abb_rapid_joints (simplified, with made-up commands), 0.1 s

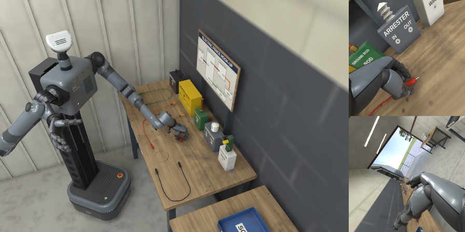R joints -27 64 69 138 -143 68 -35, 442 -463 1460, 99 6 14, 8 -98 -16, 96, tips 17 -13 122, 29 106 123, 6 107 125, -18 107 121. L joints 36 14 -36 61 -1 -68 74, 688 166 877, -1 -4 -100, -84 -54 3, 23, tips 16 -27 124, 25 -67 125, 6 -66 124, -13 -40 67. Torso joints 782. Base. Camera 1094 -1032 2246, -26 69 -68, 94 35 -1
T_ROB_R: MoveAbsJ [-26.8,63.6,68.6,138.0,-142.5,67.6,-35.0], v10, fine, tool0;
T_ROB_R: g_MoveTo 96.0;
T_ROB_R: Set_thumb [16.8,-12.7,121.9];
T_ROB_R: Set_index [29.1,106.0,123.5];
T_ROB_R: Set_middle [5.6,107.0,124.6];
T_ROB_R: Set_ring [-18.0,106.8,121.1];
T_ROB_L: MoveAbsJ [35.6,14.1,-36.3,60.5,-1.0,-67.9,74.0], v10, fine, tool0;
T_ROB_L: g_MoveTo 23.0;
T_ROB_L: Set_thumb [16.4,-26.9,123.8];
T_ROB_L: Set_index [25.3,-66.8,124.9];
T_ROB_L: Set_middle [5.6,-65.8,124.5];
T_ROB_L: Set_ring [-13.1,-40.2,66.8];
Set_torso [782.1];
Set_base [0.0,0.0,0.0];

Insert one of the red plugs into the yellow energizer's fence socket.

T_ROB_R: MoveAbsJ [-26.8,63.7,68.5,137.9,-142.6,67.6,-34.9], v10, fine, tool0;
T_ROB_L: MoveAbsJ [35.9,13.8,-36.6,59.7,-1.3,-68.0,74.5], v40, fine, tool0;
T_ROB_L: Set_thumb [16.5,-26.9,123.8];
T_ROB_L: Set_index [24.9,-66.3,124.5];
T_ROB_L: Set_middle [5.6,-66.5,125.1];
T_ROB_L: Set_ring [-13.1,-40.2,66.9];
